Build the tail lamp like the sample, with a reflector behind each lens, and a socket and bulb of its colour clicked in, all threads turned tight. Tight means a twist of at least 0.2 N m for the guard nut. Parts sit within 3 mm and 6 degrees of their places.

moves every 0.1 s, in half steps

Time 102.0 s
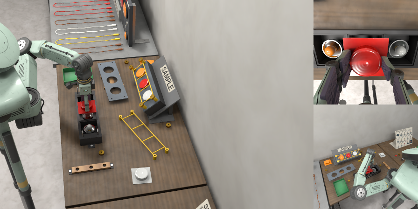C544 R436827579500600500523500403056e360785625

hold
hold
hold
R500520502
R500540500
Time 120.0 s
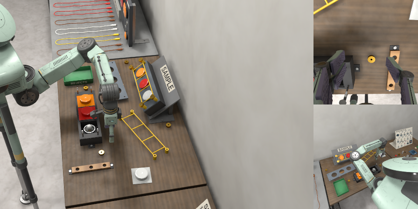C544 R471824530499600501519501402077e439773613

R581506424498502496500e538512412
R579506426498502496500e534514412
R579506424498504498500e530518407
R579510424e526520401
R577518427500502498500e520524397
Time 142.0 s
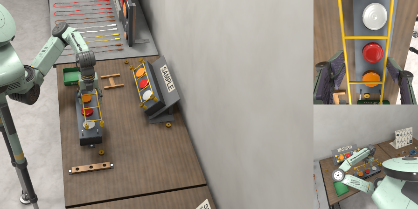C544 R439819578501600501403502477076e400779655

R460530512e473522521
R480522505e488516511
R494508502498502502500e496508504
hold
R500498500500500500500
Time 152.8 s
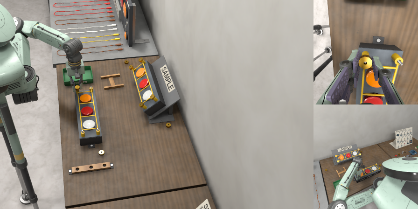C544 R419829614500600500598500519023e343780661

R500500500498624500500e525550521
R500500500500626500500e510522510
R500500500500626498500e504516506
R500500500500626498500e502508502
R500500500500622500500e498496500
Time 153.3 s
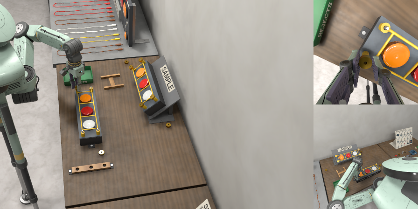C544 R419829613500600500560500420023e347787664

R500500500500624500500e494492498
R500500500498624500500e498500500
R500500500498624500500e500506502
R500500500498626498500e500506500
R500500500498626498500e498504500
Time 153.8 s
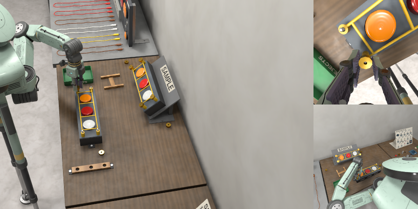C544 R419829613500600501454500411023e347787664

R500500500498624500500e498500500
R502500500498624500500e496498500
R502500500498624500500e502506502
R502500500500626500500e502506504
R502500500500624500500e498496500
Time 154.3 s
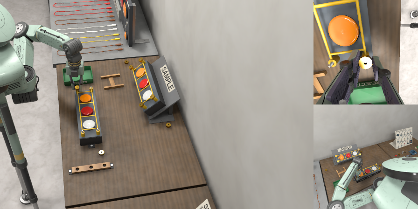C544 R419829614500600500400500503023e347788664

R502500500498626500500e500502502
R502500500498622500500e502504502
R502500500498624498500e500504500
R502500500500624498500e498500500
R502500500500626498500e500502500
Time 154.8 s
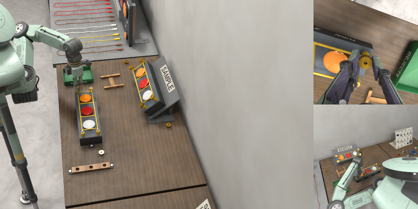C544 R419829614500600500459500591023e347787664

R502500500498618498500e506516504
R500500498498576500500
R500500498500522500510
R500500498500456500508e484472491
R500498500500404500500e467440477
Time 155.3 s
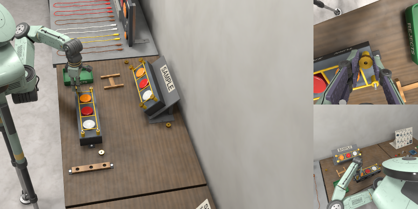C544 R419829613500600500502500600029e347788664

R500498502500378500500e461424468
R500500500500376500500
R500500500500376500500e477456477
R498500500500374500500e490486490
R500500500500374500500e500504502
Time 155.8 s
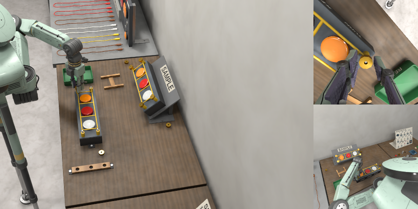C544 R419829614500600500411500545031e340774658

R500500500500376500500e502506504
R500500500500374500500e500502502
R500500500500376500500e500500500
R500500500500376500500e500500500
R500500500500376500500e502502500
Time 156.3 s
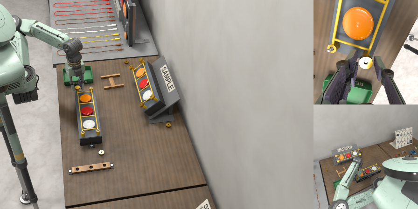C544 R419829614500600500421500439031e340774658

R500500500500378502500e502504502
R500500500500374502500e504506504
R500500500500378500500e500498498
R500500498500376500500e498492496
R500500500500374500500e500494496
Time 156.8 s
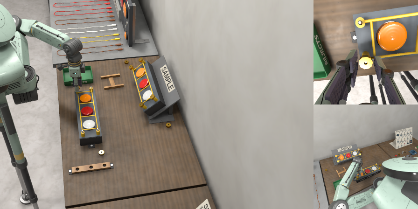C544 R419829613500600500521500402031e340774658

R502500500500376502500e502498500
R500500500500376502500e502504502
R500500500500378500500e500506502
R500500500500376500500e502508504
R500500500500374500500e500508504
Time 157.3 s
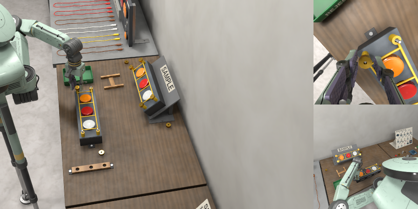C544 R419829613500600500597500476031e341775658

R500500500500376502500e496486492
R500500500500382502500
R500500500502426500500
R500500500502480500485
R500500502500546500500
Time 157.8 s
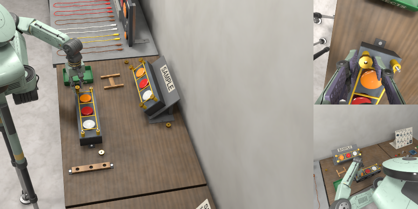C544 R419829613500600500587500550031e339769655

R500500502498596500500
R500500500498620498500
R500500498500626498500
R500500498500626500500e525546521
R500500500500626500492e514524509
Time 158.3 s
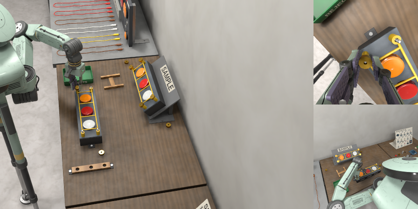C544 R419829614500600500588500453024e346786663

R500500500500622500500e504508504
R500500500500624500500e502502502
R500500500500622500500e498498500
R500500500500622500500e500496498
R500500500498622500500e496496498
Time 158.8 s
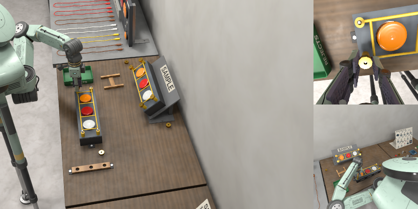C544 R419829613500600500497500400024e347787664

R500500500498626500500e500504502
R500500500498624500500e500504502
R500500500498626500500e498500500
R500500500498624500500e502502500
R500500500498622500500e500506502
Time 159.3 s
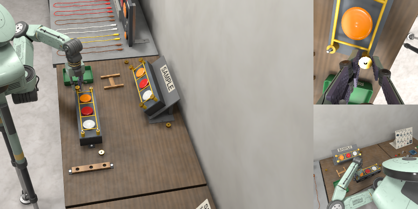C544 R419829613500600500409500460024e347787664

R502500500498624500500e500502502
R502500500498626500500e498498500
R502500500500626498500e498500500
R502500500500624498500e498500500
R502500500498624500500e502508504
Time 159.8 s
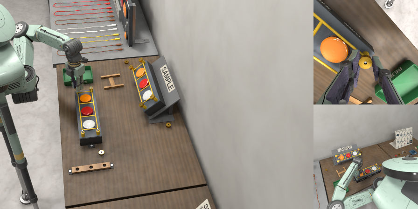C544 R419829614500600500424500565024e346787664

R502500500498624500500e502506502
R502500500498624498500e498504500
R502500500498616498500e508520506
R502498500498574498500
R502498500498532500500
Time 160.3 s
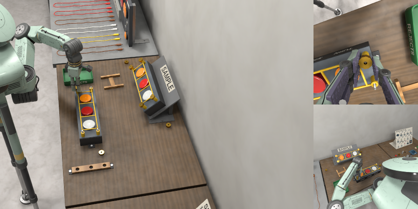C544 R419829614500600500512500599024e348791665

hold
hold
R500498500500448498510e479470489
R500498500500398498507e465438476
R500498500500374500500e461422468
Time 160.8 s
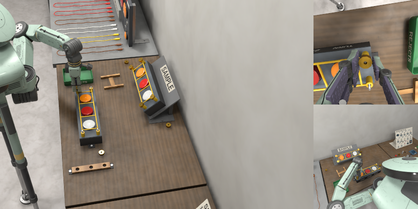C544 R419829614500600501480500598028e345785663

R500500500498376500500e464426464
R500500500500374500500e477452475
R500500500500374500500e489478488
R500500500500376500500e500494496
R500500500500374500500e498498498
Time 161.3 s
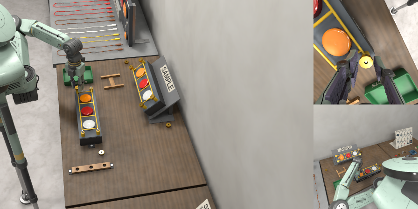C544 R419829614500600500403500524031e340774658

R500500498500376500500e500500500
R500500500500378500500e500500500
R500500500500376502500e502500502
R500502500500374502500e504506504
R500500500500374500500e504508504
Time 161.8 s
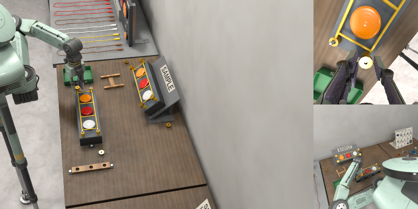C544 R419829613500600500435500424031e341774658

R500500500500374500500e502508504
R500500500500376500500e502504502
R500500500500378502500e498492496
R500500500500376502500e498488494
R500500500500376500500e500498498
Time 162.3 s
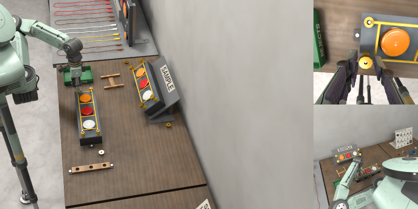C544 R419829614500600500541500409031e340774658

R500500500500374500500e502506502
R500500500500376500500e502506502
R500500500500374500500e502506502
R500500500500376500500e500502500
R500500500500374502500e498494498
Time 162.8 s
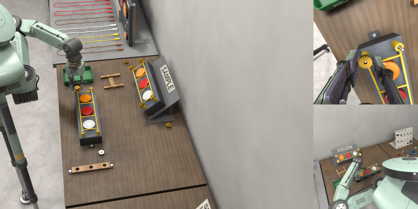C544 R419829613500600500600500498031e340775658

R500500500500384502500
R500500500500424500500
R500500500500476500485
R500500500500546500500
R500500502500596500500
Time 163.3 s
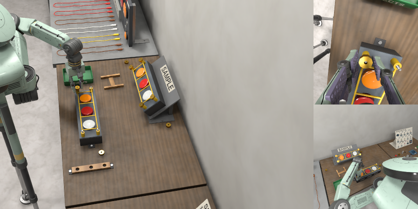C544 R419829613500600500592500538026e340772657

R500500500500618500500
R500500500500624498500
R500500500500624498500e523550519
R500500500500626500500e508514506
R500500500500624500500e500494498
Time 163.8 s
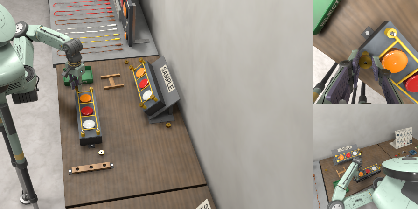C544 R419829614500600500576500435024e346787664

R500500500500624500500e502502502
R500500500500624500500e502504502
R500500500500624500500e496498500
R500500500498622500500e500500500
R500500500498624500500e500504502
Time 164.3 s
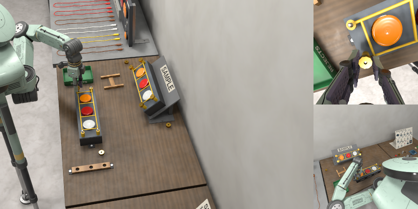C544 R419829613500600500476500403024e347787664

R500500500498626500500e500502500
R500500500498624500500e498500500
R500500500498624500500e498500500
R500500500498626500500e496498500
R500500500498626500500e502506502
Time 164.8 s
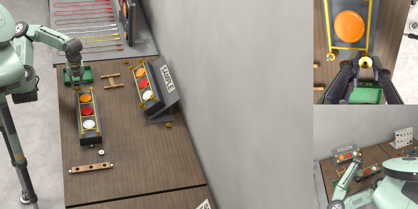C544 R419829614500600500402500481024e346787664

R502500500500624498500e502508502
R502500500500626498500e500502500
R502500500498624498500e496494496
R502500500498624500500e498502502
R502500500498626498500e498508502
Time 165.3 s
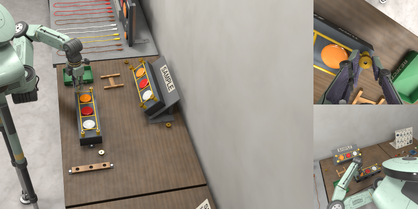C544 R419829614500600500441500581024e347787664

R502498500498622498500e504510502
R502498500498616498500e516528507
R502498500498576498500
R500498500498520500510
R500498500500454500507e486472491
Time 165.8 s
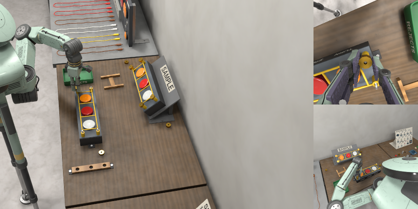C544 R419829614500600500512500599024e349792665

R500500500500404500500e467442479
R500500500500380500500e459426470
R500500498500376500500e460422466
R500500500500374500500e475448473
R500500500500376500500e490482490
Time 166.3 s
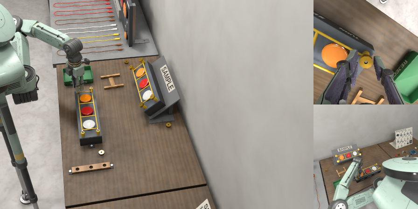C544 R419829613500600500423500564031e341775658

R500500500500376500500e498502500
R500500500500376500500e496494496
R500500500500376500500e496492496
R500500500500376500500e500500500
R500500500500378500500e502504502
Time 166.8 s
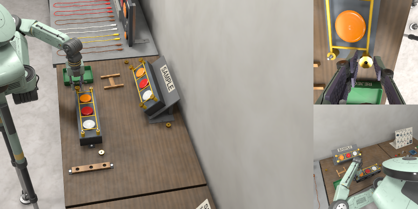C544 R419829614500600500409500459031e340774658

R500500500500376502500e504504502
R500500500500376502500e504502502
R500500500500376500500e502500498
R500500500502376500500e500500500
R500500500500378502500e502502502
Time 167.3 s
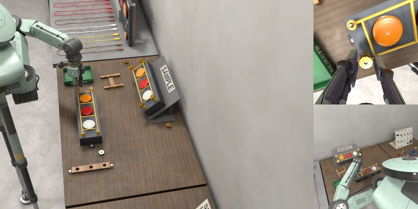C544 R419829614500600500498500400031e340774658

R500500500500376502500e506502502
R500500500500376500500e502508504
R500500500500374500500e498498498
R500500500500376500500e498492494
R500500500500378500500e498496496
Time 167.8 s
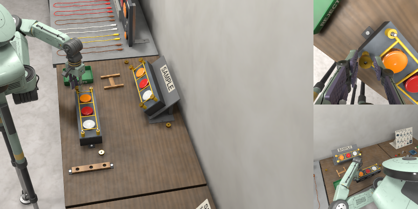C544 R419829614500600500589500454031e340774658

R500500500500374500500e500500498
R500500500500374500500e502496496
R500500500500384502500e494482490
R500500500500428500500
R500500500500472500500
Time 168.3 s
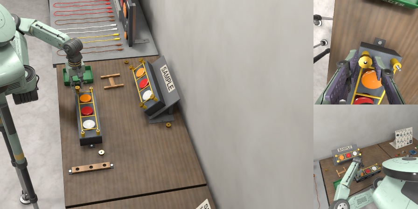C544 R419829614500600500587500549031e339771656

R500500500
hold
R500500500500510500485
R500498500500550500500
R500500500500594500500
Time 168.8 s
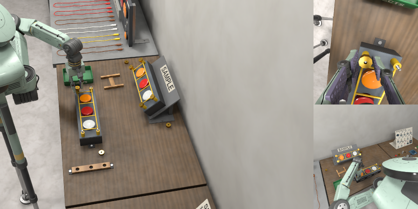C544 R419829614500600500592500539026e340773657

R500500500500620500500
R500502500500624500500e535572532
R502502500500624498500e521542517
R502502500498624498500e504512504
R502502500498624500500e500504502
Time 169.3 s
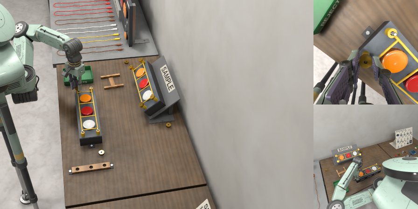C544 R419829613500600500577500436024e346787664

R502502500500626500500e502504502
R500500500500626498500e500504500
R500500500498624498500e494498498
R500500500498626498500e496500498
R502500500500624500500e498496500
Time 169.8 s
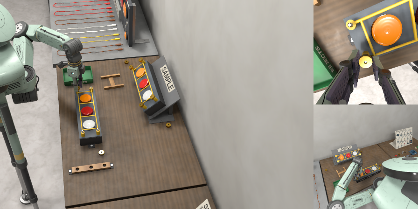C544 R419829614500600500474500403024e346787664

R502500500500622500500e506508504
R502500500498626500500e502508504
R500500500498626500500e498500500
R500500500498626500500e494490496
R500500500500626500500e498498500
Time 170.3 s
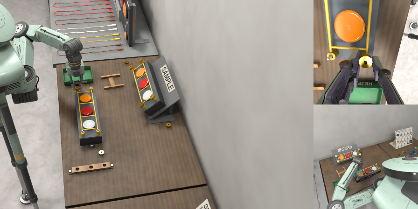C544 R419829614500600500402500481024e346787664

R500500500500624498500e500504500
R500500500498624498500e502512502
R500500500498624500500e500506502
R500500500498624500500e498496498
R500500500498626498500e494494496
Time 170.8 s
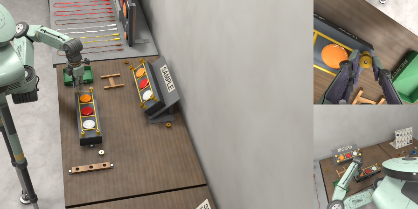C544 R419829614500600500441500581024e347787664

R500500500498622498500e504512502
R500500500498616500500e521540513
R500500500498574500500
R500500500498522500510
R500500500500456500507e484472491
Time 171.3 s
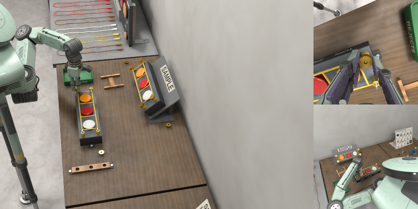C544 R419829614500600500513500599025e349793666

R500500500500404500500e467440479
R500500500500378500500e461426472
R500498500500374500500e460422466
R500500500500378500500e471438469
R500500500500374500500e483468483
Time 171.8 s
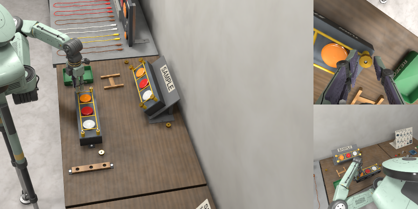C544 R419829614500600501423500564031e341775658

R500500500500376500500e496492496
R500500500500378500500e500502502
R500500500500376500500e500504502
R500500500500374500500e502508504
R500500500500374500500e500498498
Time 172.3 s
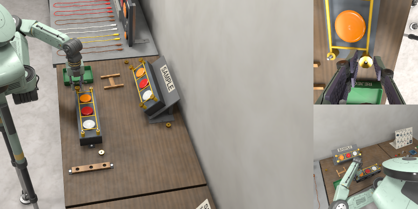C544 R419829614500600500409500459031e341775658

R500500500500376500500e500494496
R500500500500374502500e500494498
R500500500500376502500e502498500
R500500500500378500500e502502500
R500500498500376500500e502508504
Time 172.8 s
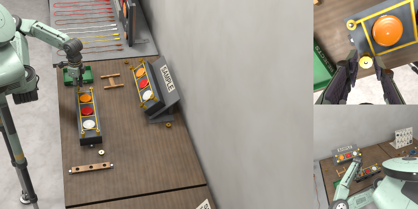C544 R419829614500600500497500400031e340774658

R500500500500374500500e504506502
R500500500500374500500e504506502
R500500500500378500500e502502500
R500500500500376502500e498492496
R500500500500374502500e498492496
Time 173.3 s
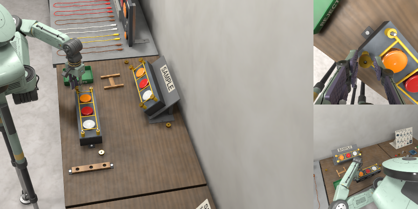C544 R419829613500600500589500455031e341774658

R500500500500376500500e500500500
R500500500500374500500e496496498
R500500500500384500500e494486492
R500500500500426500500
R500500500500480500485
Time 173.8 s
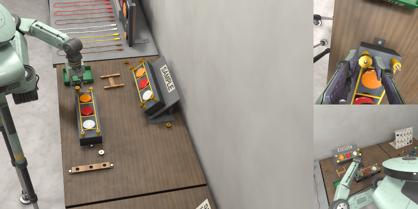C544 R419829613500600500587500550031e340772657

R500500500500546500500
R500500500500596500500
R500500500500620500500
R500500500500626500500e533570531
R500500500500626500500e519538515
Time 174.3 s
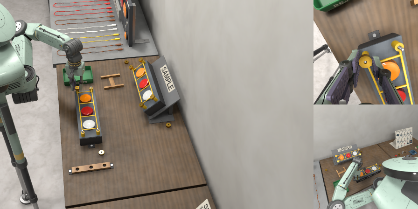C544 R419829613500600500597500475024e346785663

R500500500498626500500e504510504
R500500500498626500500e500500500
R500500500500624498500e498498498
R500500500500626498500e502508502
R500500500500626498500e502508502
